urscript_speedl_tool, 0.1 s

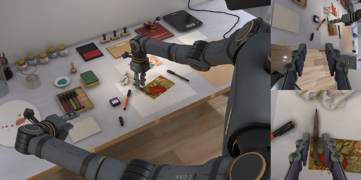R -23 943 1118, -2 100 1, 66 1 75, 23. L -250 748 708, 26 55 79, 53 -77 36, 36. Camera 975, -3 66 75, 100 5 0

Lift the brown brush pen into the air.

speedl(in_tool([0.000, 0.000, 0.034, 0.00, 0.00, 0.00]), a=5) # right
rq_move(200) # right
speedl(in_tool([0.000, -0.001, -0.001, 0.00, 0.00, 0.00]), a=5) # left
rq_move(168) # left
